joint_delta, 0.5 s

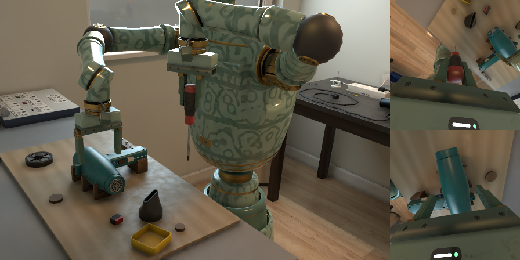R joints 105 8 -103 79 -111 95 -50, 523 -4 119, 1 0 -100, 100 2 1, 96. L joints 132 48 -95 128 155 -112 146, 359 176 291, 0 0 -100, 50 -86 0, 29. Torso joints 277. Base. Camera 926 902 586, -58 -72 -37, -79 61 4

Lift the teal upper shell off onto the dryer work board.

R468495488488487472510494 L501500500500501500500472 B500500500
